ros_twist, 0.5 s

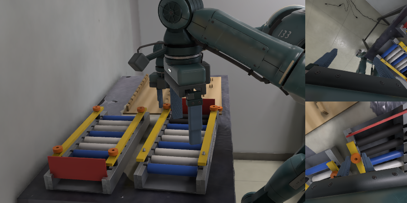R 485 -186 98, 0 0 -100, -98 22 0, 36. L 355 459 310, -1 0 -100, 35 -93 0, 110. Base. Camera 294 1087 590, 18 -92 -35, -98 -17 -6

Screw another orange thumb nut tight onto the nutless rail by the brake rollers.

right_twist: {linear: {x: -0.002, y: -0.001, z: 0.001}, angular: {x: 0.00, y: 0.01, z: 2.03}}
right_gripper: {position: 0.036}
left_twist: {linear: {x: 0.000, y: 0.000, z: 0.000}, angular: {x: 0.00, y: 0.00, z: 0.00}}
left_gripper: {position: 0.110}
cmd_vel: {linear: {x: 0.000, y: 0.000}, angular: {z: 0.000}}
